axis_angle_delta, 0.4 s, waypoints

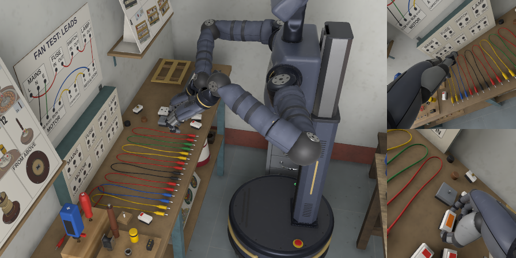R 496 12 824, 0 0 -100, 100 -10 0, 26, tips 15 18 124, 15 74 125, 6 43 73, -10 40 65, -21 40 59. L 380 390 1069, 0 0 -100, -100 0 0, 0, tips 64 -96 80, 23 -80 105, 5 -84 111, -13 -78 106, -31 -69 91. Base. Camera 155 1460 1947, 15 -77 -63, -99 -16 -3

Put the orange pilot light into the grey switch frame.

right position: -0.1 -0.9 2.9; rotation: -0.66 -0.75 0.07 0.3; gripper: 1.0; thumb: 0.1 1.3 -0.2; index: 0.1 -1.2 -0.2; middle: 0.1 0.0 -0.5; ring: 0.0 0.0 -0.4; little: 0.1 0.1 -0.4
left position: 0.0 0.0 0.0; thumb: 0.1 0.0 -0.1; index: 0.0 -0.1 0.1; middle: 0.0 0.0 0.0; ring: 0.0 0.0 0.0
